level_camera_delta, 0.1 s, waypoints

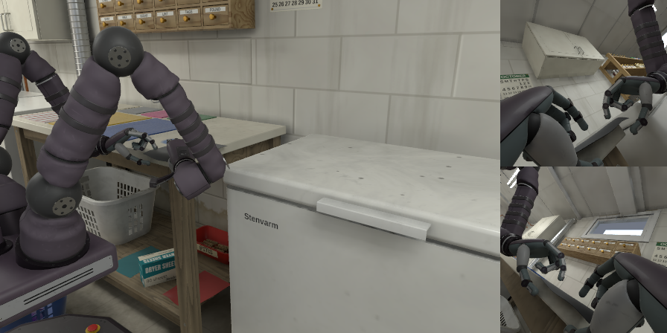R -246 346 1169, -27 49 83, -16 -87 46, 26, tips 15 12 140, 15 72 141, 6 35 80, -9 32 70, -22 32 62. L -331 341 1235, 87 49 -10, -48 87 5, 26, tips 15 -12 140, 15 -72 140, 7 -35 80, -9 -32 71, -22 -32 62. Camera 1181, 0 30 95, 100 2 0

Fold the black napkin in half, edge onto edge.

R500480497500500500494t500502500i500493500m500500500r500500500l501500500 L498484500500500500495t500498500i500505500m500500499r500500500l500500500
